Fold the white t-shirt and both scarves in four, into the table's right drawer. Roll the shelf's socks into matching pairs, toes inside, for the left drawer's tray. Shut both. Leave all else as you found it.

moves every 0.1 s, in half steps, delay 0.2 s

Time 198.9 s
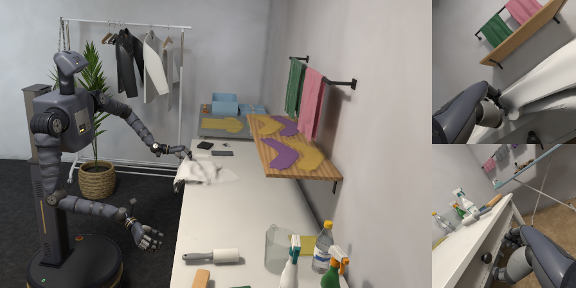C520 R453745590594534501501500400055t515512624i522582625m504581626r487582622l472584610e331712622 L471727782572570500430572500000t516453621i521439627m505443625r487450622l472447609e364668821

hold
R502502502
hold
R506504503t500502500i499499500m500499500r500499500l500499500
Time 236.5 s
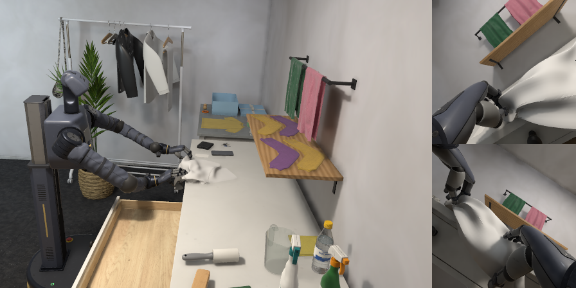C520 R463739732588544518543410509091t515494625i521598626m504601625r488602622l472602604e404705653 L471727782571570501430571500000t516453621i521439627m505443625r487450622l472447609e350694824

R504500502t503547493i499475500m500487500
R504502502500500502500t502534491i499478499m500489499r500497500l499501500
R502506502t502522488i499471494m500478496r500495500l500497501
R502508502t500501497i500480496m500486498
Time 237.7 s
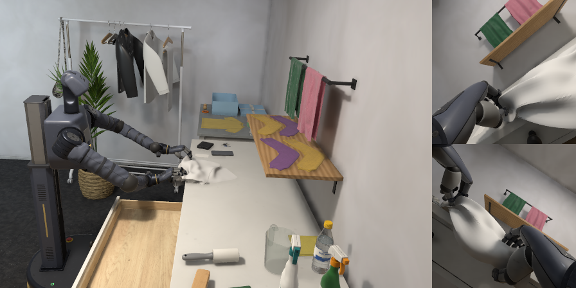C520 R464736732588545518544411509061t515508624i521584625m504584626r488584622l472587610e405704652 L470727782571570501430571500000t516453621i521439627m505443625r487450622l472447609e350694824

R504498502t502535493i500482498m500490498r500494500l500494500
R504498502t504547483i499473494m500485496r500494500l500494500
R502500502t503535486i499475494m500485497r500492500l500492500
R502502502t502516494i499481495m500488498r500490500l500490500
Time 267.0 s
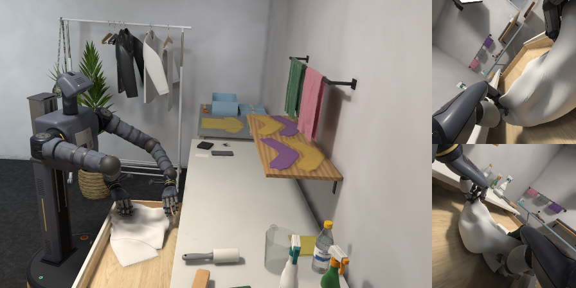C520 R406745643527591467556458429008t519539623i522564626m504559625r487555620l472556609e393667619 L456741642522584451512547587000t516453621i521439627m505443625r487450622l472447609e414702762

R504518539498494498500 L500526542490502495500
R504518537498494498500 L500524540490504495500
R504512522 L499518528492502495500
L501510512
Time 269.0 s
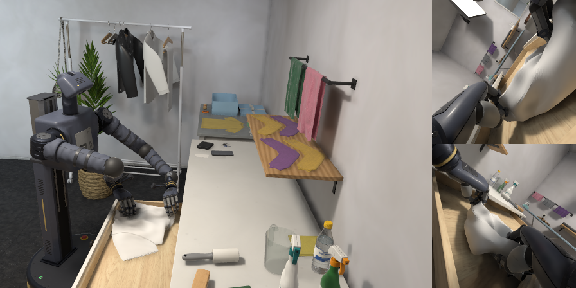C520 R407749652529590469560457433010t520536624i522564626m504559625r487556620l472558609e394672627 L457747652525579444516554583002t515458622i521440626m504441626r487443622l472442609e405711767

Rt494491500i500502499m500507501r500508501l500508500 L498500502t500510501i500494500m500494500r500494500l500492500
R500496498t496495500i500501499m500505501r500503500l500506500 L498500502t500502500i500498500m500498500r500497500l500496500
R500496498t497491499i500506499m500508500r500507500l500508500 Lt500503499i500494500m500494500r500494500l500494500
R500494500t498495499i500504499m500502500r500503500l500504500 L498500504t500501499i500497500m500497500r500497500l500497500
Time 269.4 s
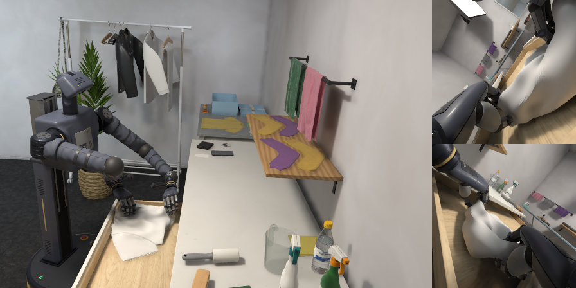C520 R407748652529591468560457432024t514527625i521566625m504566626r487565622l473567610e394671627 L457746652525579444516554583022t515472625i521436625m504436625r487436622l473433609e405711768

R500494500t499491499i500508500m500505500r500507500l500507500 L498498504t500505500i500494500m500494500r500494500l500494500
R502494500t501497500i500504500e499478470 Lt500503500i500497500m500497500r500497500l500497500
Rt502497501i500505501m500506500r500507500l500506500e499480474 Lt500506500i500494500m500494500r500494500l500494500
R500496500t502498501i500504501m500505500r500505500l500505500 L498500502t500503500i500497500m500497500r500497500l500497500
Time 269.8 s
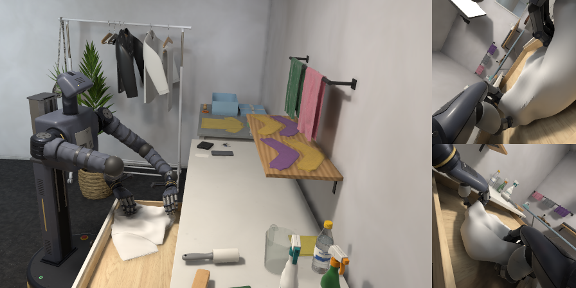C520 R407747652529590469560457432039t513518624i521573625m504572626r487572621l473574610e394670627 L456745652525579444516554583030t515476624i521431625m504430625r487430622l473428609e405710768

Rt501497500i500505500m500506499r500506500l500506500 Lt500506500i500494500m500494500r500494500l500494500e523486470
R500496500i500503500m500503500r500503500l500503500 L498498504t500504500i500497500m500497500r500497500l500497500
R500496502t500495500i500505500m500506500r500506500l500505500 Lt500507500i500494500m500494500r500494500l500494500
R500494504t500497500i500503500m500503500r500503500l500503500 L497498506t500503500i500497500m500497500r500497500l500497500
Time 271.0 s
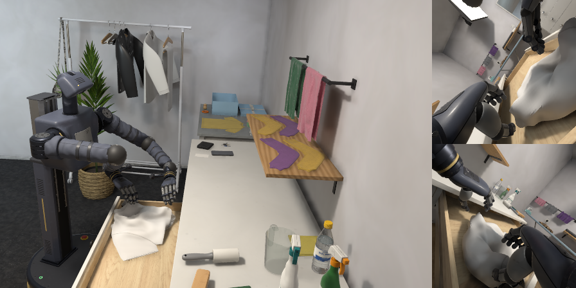C520 R407734660531590471566457439059t515510624i521584626m504584625r487584621l473586610e396658634 L453734661525579444516554583055t515488624i521419625m504419625r487418622l472416609e406703781

R507470473504478504500e482444398 L489466527507478513500e550410507
R505470472502478504500e476444395 L488468523505480513500t500501500i500499500m500499500e541428496
R505470474501476506500e467448386 L486464523505480515500e527458489
R506468475501476506500e456452375 L486462523506478517500r500499500e514492483
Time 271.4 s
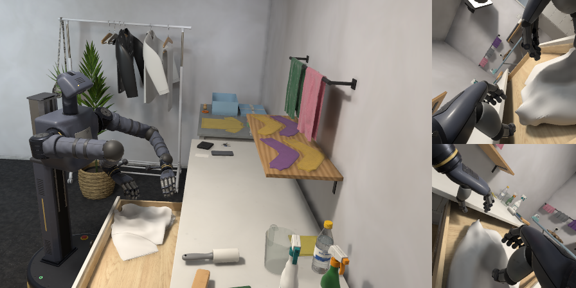C520 R408726654533591477576459449059t515510624i521584626m504584625r487584621l473586610e394649622 L450726666526584452500550587056t515488624i521418625m504418625r487417622l472415609e410686789

R509466473502476504500e448444378 L488462525506476517500
R507466471502476504500 L488462525507476515500t500501500i500499500m500499500l500499500
R507464471502476504500 L488462525507476515500
R507464473503476506500e410440375 L487462527509476515500r500499500
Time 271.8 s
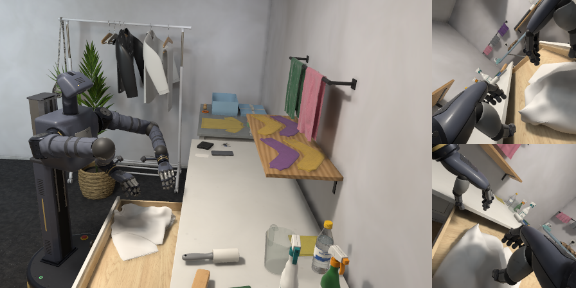C520 R410719648533593484586463464059t515510624i521584626m504584625r487584621l473586610e387639606 L447717671523589460480544587057t515489624i521417625m504417625r487416622l472414609e408685793

R507464473503476506500e395460365 L487462527509476515500
R507466471501476506500e383480364 L486460525507476515500t500501500i500499500m500499500l500499500
R509466471502476504500e372494369 L486462523507476515500
R509464473502476504500e363504376 L486462525507478515500
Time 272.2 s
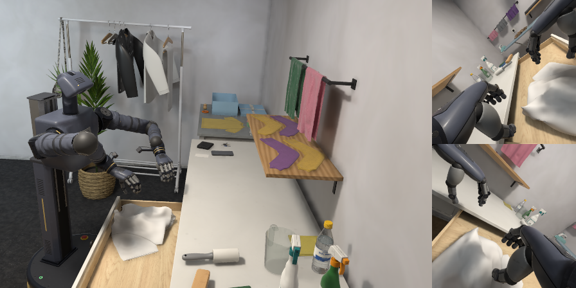C520 R411711641531595492593468479059t515510624i521584626m504584625r487584621l473586610e372630588 L444709676520593470460536584059t515490624i521416625m504416625r487416622l472413609e407683795

R506474482502482502500e387510407 L490474519505484511500
Re425512441
hold
R503502508
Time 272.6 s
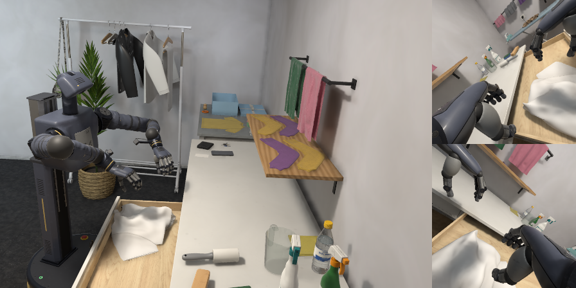C520 R412705636530595497595470491059t515510624i521584626m504584625r487584621l473586610e358629576 L442703679517596475448530580060t515490624i521416625m504416625r487416622l472413609e409681795

hold
hold
hold
R499502508
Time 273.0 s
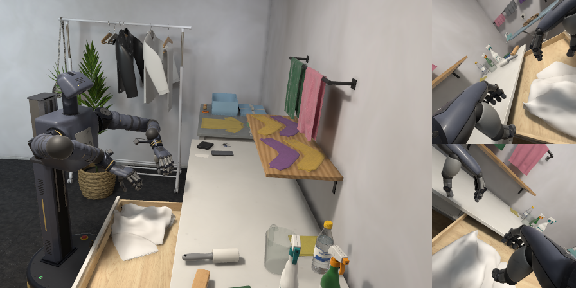C520 R412705636530595497595470491059t515510624i521584626m504584625r487584621l473586610e358629576 L442703679516596475448529580060t515490624i521416625m504416625r487416622l472413609e409681795

hold
L499502506
L499502506
hold
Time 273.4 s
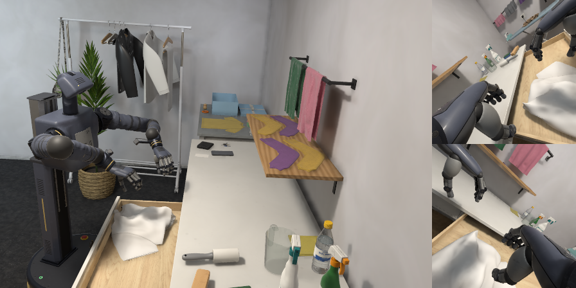C520 R412705636530595497595470491059t515510624i521584626m504584625r487584621l473586610e359629576 L442703679516596475448529580060t515490624i521416625m504416625r487416622l472413609e409681795

L502508500500500500500i500501500m500501500l500501500
L508526485502504496500
L511542467507506495500t500499500r500501500
L514548459509508493500l500501500
L514550461507508493500t500498500i500501500
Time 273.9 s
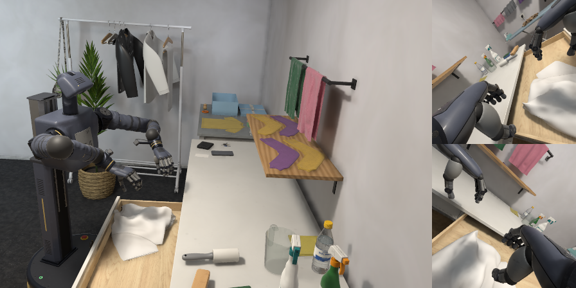C520 R412705637530595497595470491059t515510624i521584626m504584625r487584621l473586610e359629576 L443706676517596477450529582059t515490624i521416625m504416625r487416622l472414609e411683791

L514548463507506493500t501493500i500504500m500502500
L514548463507506493500t500499500i500501500m500501500r500501500l500501500
R499500506 L512548461507508493500m500501500
L512550461507508493500t500502500i500499500m500501500r500502500l500501500
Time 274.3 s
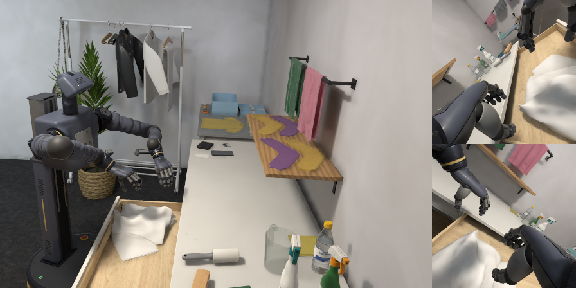C520 R412705636530595497595470491059t515510624i521584626m504584625r487584621l473586610e359629576 L446716667521596482456526586054t515487624i521419625m504417625r487416622l472415609e414689781

L514548461507506493500i500501500
L511546465507506495500i500501500
L508542475e519510426
L508536485
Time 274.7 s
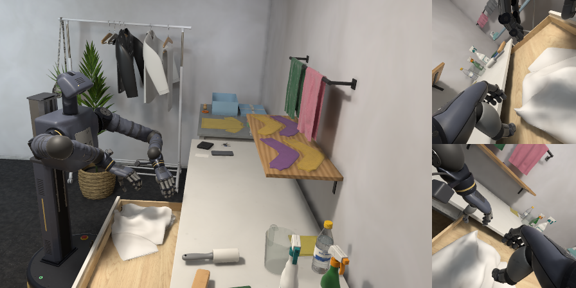C520 R412705636530595497595470491059t515510624i521584626m504584625r487584621l473586610e359629576 L449726658525596486462523590055t515488624i521419625m504418625r487418622l472416609e416693771

L505536488
L505536486
L505536486
L503534488
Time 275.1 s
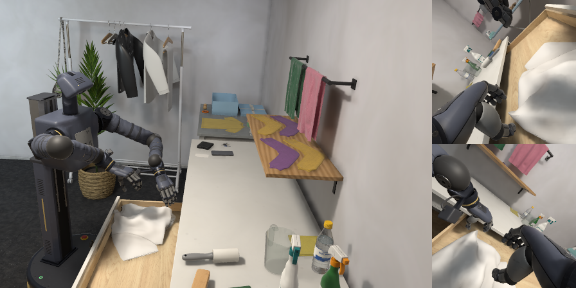C520 R412705636530595497595470491059t515510624i521584626m504584625r487584621l473586610e359629576 L451734653525596487463522590054t515488624i521419625m504418625r487418622l472416609e416696767

R499502506 L502530496
L502522500
L500520502
L500520504
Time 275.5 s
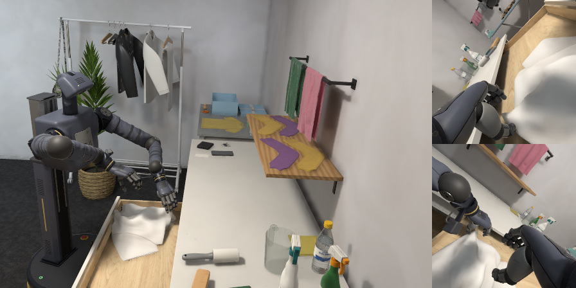C520 R412705636530595497595470491059t515510624i521584626m504584625r487584621l473586610e359629576 L452741651525596487463522590054t515488624i521419625m504418625r487418622l472416609e415698764

L500520504
L502518502
hold
hold
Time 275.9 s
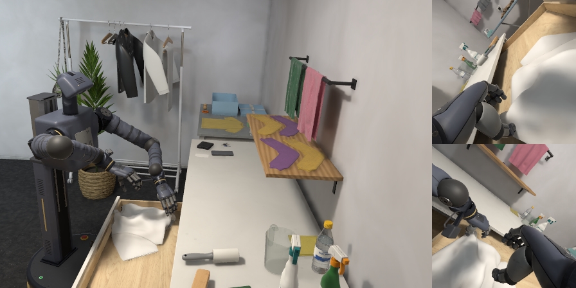C520 R412705636530595497595470491059t515510624i521584626m504584625r487584621l473586610e359629576 L452745651525596487463522590054t515488624i521419625m504418625r487418622l472416609e415700763

L498502504t500499500i500502500m500501500r500502500l500501500
Lt500494500i500503500r500506500l500506500
Lt500499500i500501500r500502500l500503500
Lt500491499i500505500m500503500r500505500l500505500
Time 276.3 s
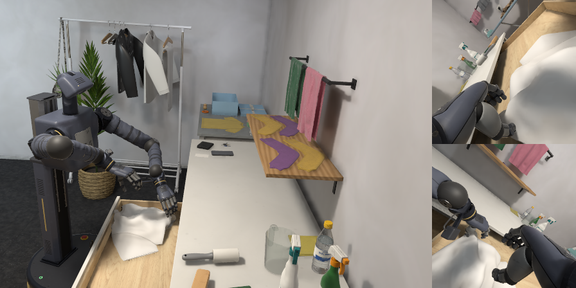C520 R412705636530595497595470491059t515510624i521584626m504584625r487584621l473586610e359629576 L452745651525596487463522590052t515487625i521420625m504419625r487420622l472418609e414700763

Lt500500499i500501500m500501500r500501500l501500500
Lt500497500i500503500m500505500r500502500l500502500
Lt501490499i500506499r500504500l500504500
Lt500501501i500501500m500501500r500501500l500500499
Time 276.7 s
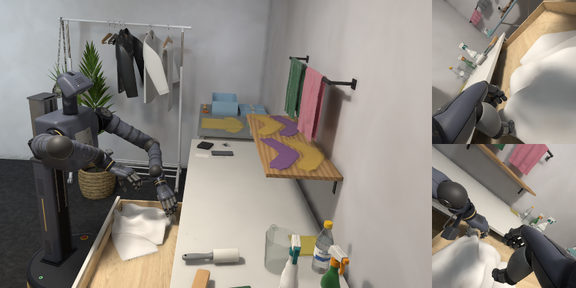C520 R412705636530595497595470491059t515510624i521584626m504584625r487584621l473586610e359629576 L452745651525596487463522590046t515483624i521423625m504421625r487424622l473421609e414700763

Lt500494500i500504500m500502500r500505500l500505500
Lt500502500i500500501m500501500r500502500l500501500
Lt500494499i500503500r500504500l500505500
Lt501483496i500509498m500505499r500503500l500504500
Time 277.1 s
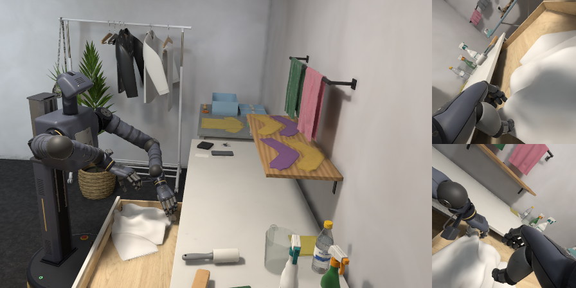C520 R412705636530595497595470491059t515510624i521584626m504584625r487584621l473586610e359629576 L452745651525596487463522590038t515478624i521427625m504425625r487428622l472425609e414700763

Lt500499500i500502499m500504500r500501500l500501500
Lt500502501i500501500m500504500r500501500l500501500
Lt500498500i500502500m500501500r500503500l500503500
Lt502480495i500511498m500504499
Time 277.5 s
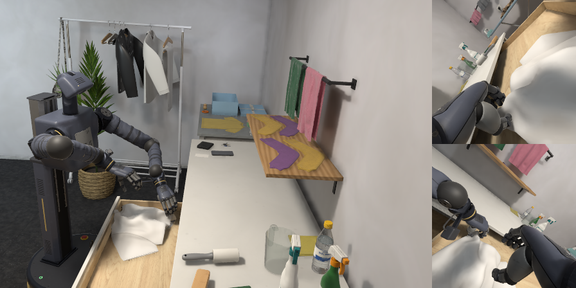C520 R412705636530595497595470491059t515510624i521584626m504584625r487584621l473586610e359629576 L452745651525596487463522590029t515473623i521431625m504429625r487430622l472428609e414700763

Lt503470489i499516496m500507498r500503500l500504500
Lt500505502i500499501m500504501r500501500l500501500
Lt500502502i500500501m500501501r500504500l500504500
Lt501491497i500507498m500504499r500505500l500504500
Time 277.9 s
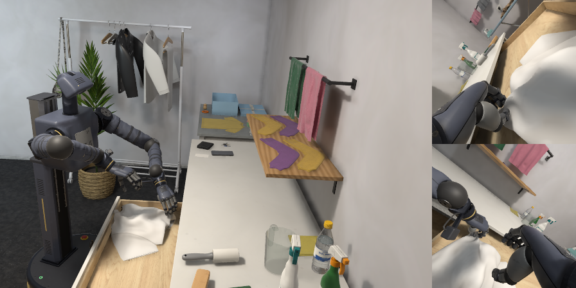C520 R412705636530595497595470491059t515510624i521584626m504584625r487584621l473586610e359629576 L452745651525596487463522590004t516456619i520440623m504434624r487433622l472432609e414700763

Lt499506502i500498501m500501500r500502500l500502500
Lt499510503i500497502m500502501r500501500l500501500
Lt499511504m500499501r500502500l500502500
Lt500503501i500502500m500504500
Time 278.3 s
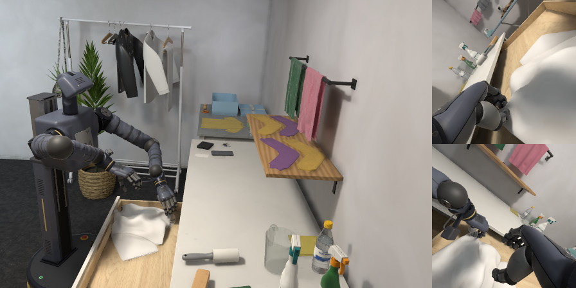C520 R412705636530595497595470491059t515510624i521584626m504584625r487584621l473586610e359629576 L452745651525596487463522590012t515464623i521438625m504436625r487437622l472435609e414700763

Lt501488497i500507498m500503499r500505500l500505500
Lt500499500i500502500m500501500r500501500l500502500
Lt500495499i500502500m500501500r500504500l500504500
Lt502485494i500508497m500504498
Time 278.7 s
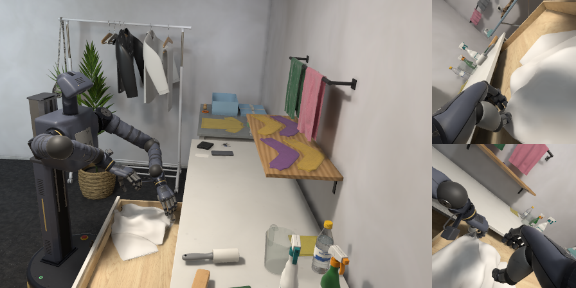C520 R412705636530595497595470491059t515510624i521584626m504584625r487584621l473586610e359629576 L452745651525596487463522590007t515462623i521442625m504438625r487441622l472439609e414700763

Lt504467483i499519492m500510496r500504500l501503500
Lt505464478i499521490m500511495
hold
Lt506466479i499522490m501509497r500501500l500501500
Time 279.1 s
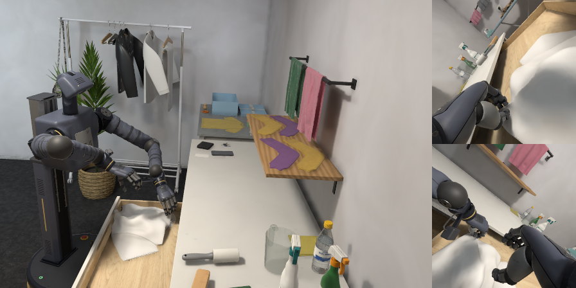C520 R412705636530595497595470491059t515510624i521584626m504584625r487584621l473586610e359629576 L452745651525596487463522590000t515457622i520442624m504442623r487444622l473442609e414700763

Lt506465478m501510496r500501500l500502500
Li499523489r500502500
Lt505464477i496524489m501511495l500502500
hold
Lr500501500
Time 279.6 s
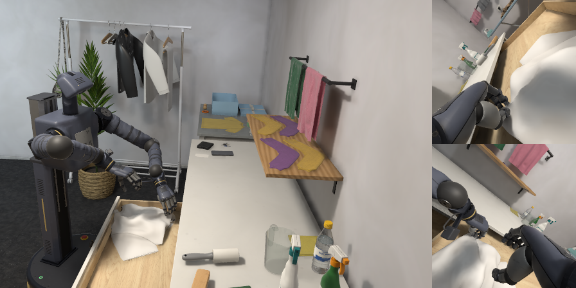C520 R412705636530595497595470491059t515510624i521584626m504584625r487584621l473586610e359629576 L452745651525596487463522590000t516456622i521442625m504442624r487446622l473444609e414700763

Li497525488m500512495l500501500
Lr500501500
hold
Lt505463477
hold
Ll500501500
Lt505463476i497526488m500513495r500501500
L500502504500500498500
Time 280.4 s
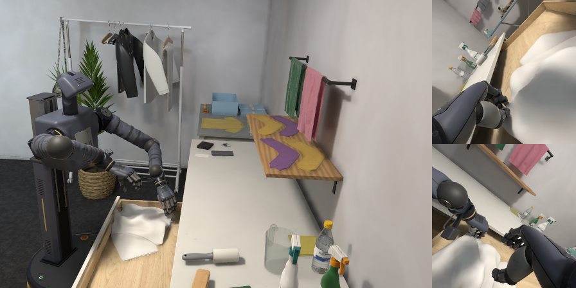C520 R412705636530595497595470491059t515510624i521584626m504584625r487584621l473586610e359629576 L452745651525596487463522590000t517456622i523442625m504442625r487447622l472446609e414700763

L501502508501496492500
L503504512503490488500t506462476i498527487r500501500l500501500
L505504515503488486500
L507504515504490484500m502512494
L507508515504490484500
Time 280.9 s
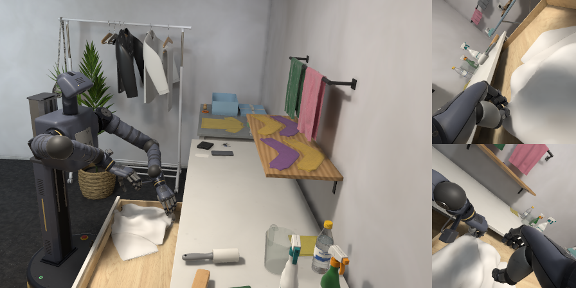C520 R412705636530595497595470491059t515510624i521584626m504584625r487584621l473586610e359629576 L453746652532594489460523589000t516457622i521442626m503443625r487449622l472447609e413703764

L507508515504490484500
L505508515504490484500t505462475
L506508517504488482500
L506512517504488484500
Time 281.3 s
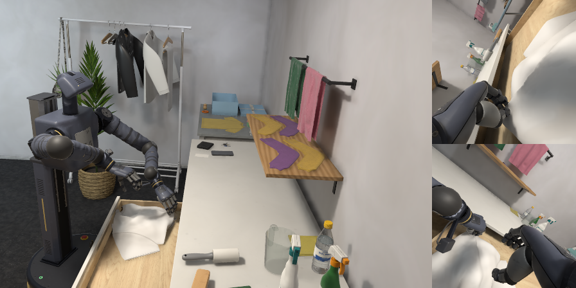C520 R412705636530595497595470491059t515510624i521584626m504584625r487584621l473586610e359629576 L456746655543590495457526586000t517456623i522442626m505443625r487449622l472447609e410707764

L506512517504490484500
L506512519502490484500e500512462
L506514519502488484500
L508516519502488484500
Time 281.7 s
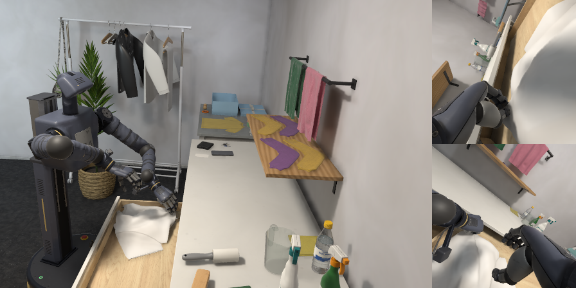C520 R412705636530595497595470491059t515510624i521584626m504584625r487584621l473586610e359629576 L457748658554584500453529584000t517457623i522442626m505443625r487449622l472447609e407710764

L508518519502490484500
L506518519500490484500
L506518519500490484500
L505514515
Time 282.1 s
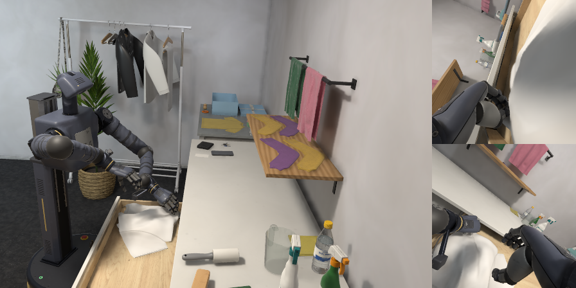C520 R412705636530595497595470491059t515510624i521584626m504584625r487584621l473586610e359629576 L460750662563578506450534580000t517457623i522442626m505443625r487449622l472447609e403714763

L501506508500498496500
hold
hold
hold
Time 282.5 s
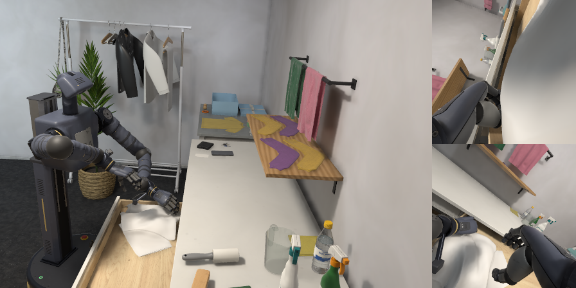C520 R412705636530595497595470491059t515510624i521584626m504584625r487584621l473586610e359629576 L461752663567574508450537578000t517457623i522442626m505443625r487449622l472447609e402716763

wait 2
Lt504465479i497525489
Lt502480491i498516494m499507497r500497500l500497500
Lt499502500i499502499m499499500r500492500l500492500
Lt498510501i499497499m499497500r500491500l499492500
Lt498511502m500496500r500493500l500493500
Lt499511502i500496500
Lt499507501i500498500m500499500
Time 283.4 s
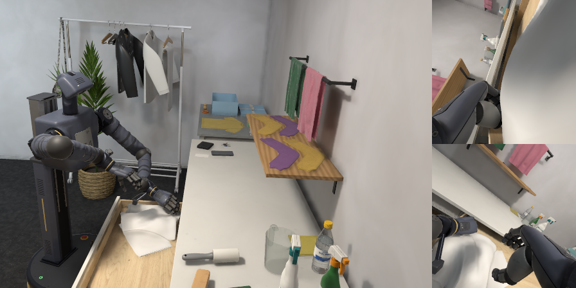C520 R412705636530595497595470491059t515510624i521584626m504584625r487584621l473586610e359629576 L461752663567574508450537578005t516461623i521442625m504441625r487441622l472440609e402716763

Lt500505500
Lt500506500i500498500m500498500r500497500l500497500
hold
Lt500507500i500495501m500495500r500494500l500494500
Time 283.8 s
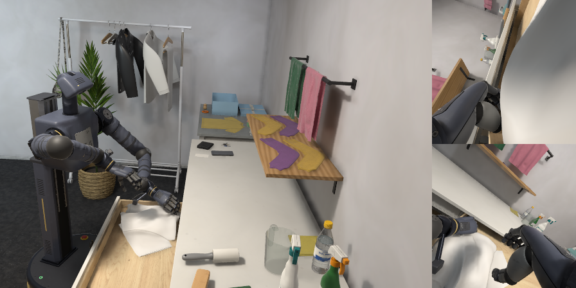C520 R412705636530595497595470491059t515510624i521584626m504584625r487584621l473586610e359629576 L461752663567574508450537578016t514470624i521439625m504439625r487439622l472437609e402716763

L498502502t501506500i500496500m500496500r500496500
hold
L498502504t501502500
L498498504500500504500t501501500m500499500r500499500
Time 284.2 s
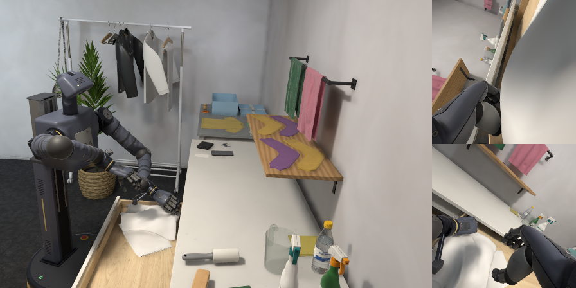C520 R412705636530595497595470491059t515510624i521584626m504584625r487584621l473586610e359629576 L460752663567574508450537578027t514476624i521434625m504435625r487434622l472432609e402716763

L495490506497500510500t501500500m500501500r500502500l500502500
L493478505496502516500t501493499i500502499m500502499r500506500l500506500
L489466505496502518500t501486498i500505499m500504499
L485458505496502518500t501488498m500502499r500503500l500503500
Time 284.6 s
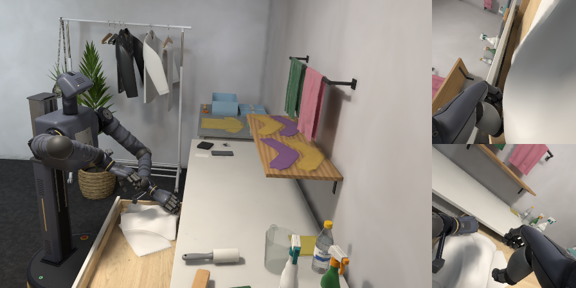C520 R412705636530595497595470491059t515510624i521584626m504584625r487584621l473586610e359629576 L460750664564577507448536578028t515477624i521434625m504434625r487434622l472432609e403714765

L483456506494502518500t500497499i499500500m500499500r500498500l500498500
L479452508492500519500t499508501i500494501m500494501r500492500l500492500e529476475
L477448510490498521500t499511502i500492501m500494501r500492500l500492500
L473446509490496521500t499511502i500492501m500494501r500492500l500492500
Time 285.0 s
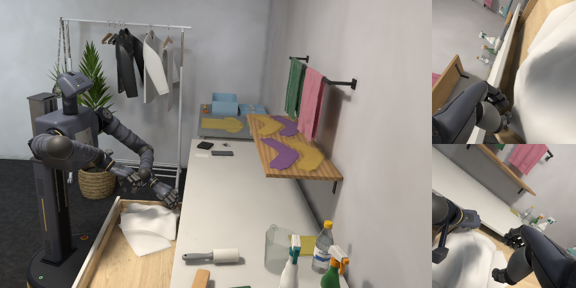C520 R412705636530595497595470491059t515510624i521584626m504584625r487584621l473586610e359629576 L456741664553585503445531578015t516466622i521437624m504436624r487437622l472435609e406709767

L467442509490496521500t500506501m500496500
L465438511490496521500t500505500i500496500m500496500r500496500l500496500
L463438512490496521500
L461440512490494521500t500504500i500497500m500496500r500496500l500496500e528482461
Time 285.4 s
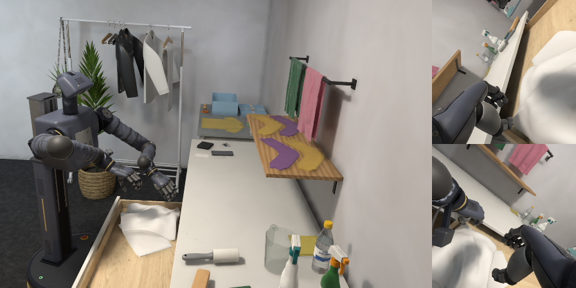C520 R412705636530595497595470491059t515510624i521584626m504584625r487584621l473586610e359629576 L449729665539592498439527574034t515477624i521428625m504429625r487428622l472426609e409706770

L459444512490490519500
L456446516492486517500t500504500i500496500m500496500r500496500l500496500
L452448517494482518500
L448448521494480518500t500504500i500496500m500496500r500496500l500496500
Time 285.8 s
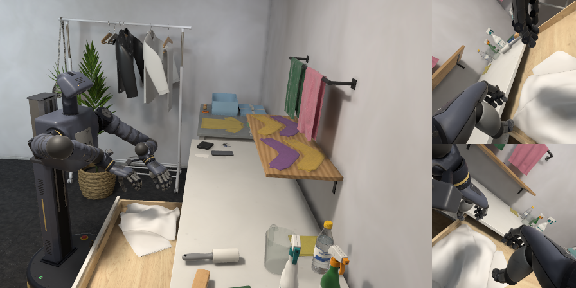C520 R412705636530595497595470491059t515510624i521584626m504584625r487584621l473586610e359629576 L440716667525597493431523568041t515481624i521425625m504425625r487424622l472422609e411703769

L446450523494480518500
L458462520495484514500
L481484512
hold
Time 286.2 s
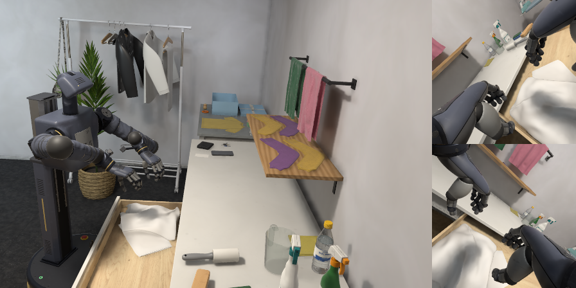C520 R412705636530595497595470491059t515510624i521584626m504584625r487584621l473586610e359629576 L429704671514599492420516557049t515485624i521421625m504421625r487420622l472418609e413703764

hold
hold
L500502504
R499496506 L500498504
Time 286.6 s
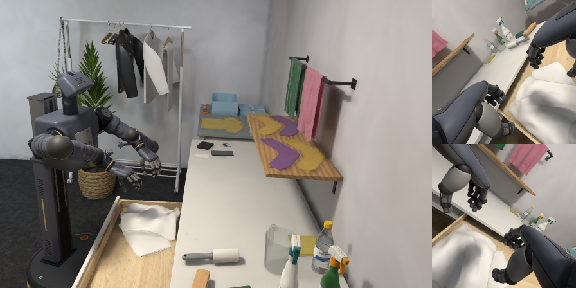C520 R412705636530595497595470491059t515510624i521584626m504584625r487584621l473586610e359629576 L427703671513599492418515556050t515485624i521421625m504420625r487420622l472418609e413703763

R499486506e455496465 L500486504e516474455
R499470506e455480465 L500470504e516458455
R499456508e453470465 L500456504e517450451
R499454508e451470463 L500456504e515454449
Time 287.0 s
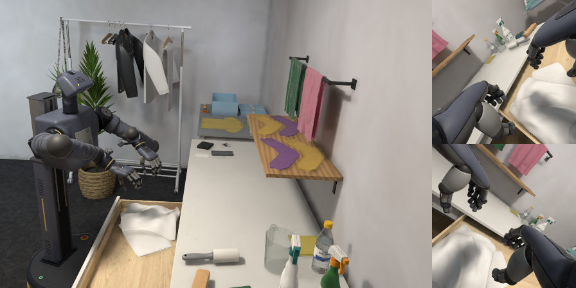C520 R412702636530595497595470491059t515510624i521584626m504584625r487584621l473586610e358625576 L427699671513599492418515556050t515485624i521421625m504420625r487420622l472418609e414699763

R501458506500500502500e453472463 L502460504e515454451
R501462506e455474464 L501464506e512454455
R501462506e455474464 L499464506e512454455
R499462508e455474464 L499462506e513454453
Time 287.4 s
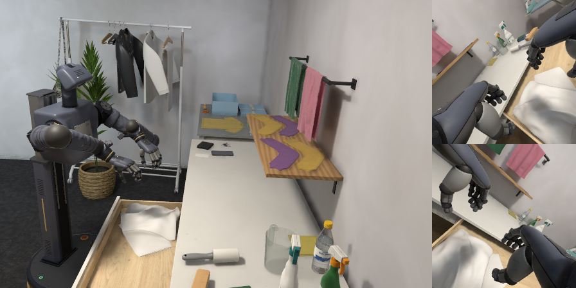C520 R412692636529596497595470491059t515510624i521584626m504584625r487584621l473586610e358616576 L427690671513599492418515556050t515485624i521421625m504420625r487420622l472418609e414690763

R499468508e459478464 L500470504e510458455
R499484506e461490464 L500484504e508468457
hold
hold
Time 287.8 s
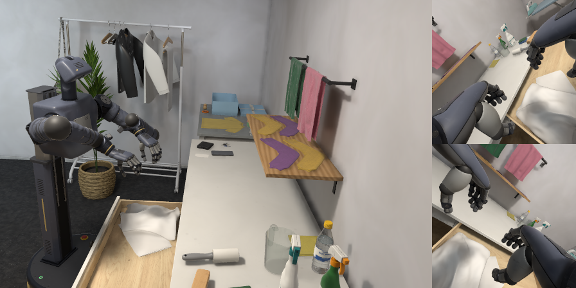C520 R412685636530595497595470491059t515510624i521584626m504584625r487584621l473586610e359609576 L427683671513599492418515556050t515485624i521421625m504420625r487420622l472418609e413682763

hold
hold
hold
hold
